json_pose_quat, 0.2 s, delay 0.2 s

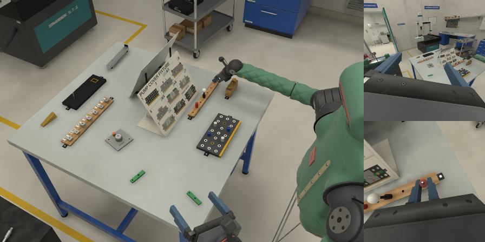R 553 -908 68, 54 -33 -78, -52 -85 1, 16. L 527 304 693, 65 -76 -7, -74 -61 -30, 110. Base. Camera 468 743 1491, 12 -66 -74, -99 -15 -3
{"right": {"position": [0.553, -0.908, 0.068], "rotation": [0.093, 0.908, -0.254, 0.321], "gripper": 0.016}, "left": {"position": [0.527, 0.304, 0.693], "rotation": [0.187, 0.612, -0.402, 0.655], "gripper": 0.110}, "base": [0.000, 0.000, 0.000]}

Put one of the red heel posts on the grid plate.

{"right": {"position": [0.523, -0.818, 0.076], "rotation": [0.081, 0.915, -0.226, 0.324], "gripper": 0.000}, "left": {"position": [0.526, 0.305, 0.693], "rotation": [0.188, 0.612, -0.402, 0.655]}}
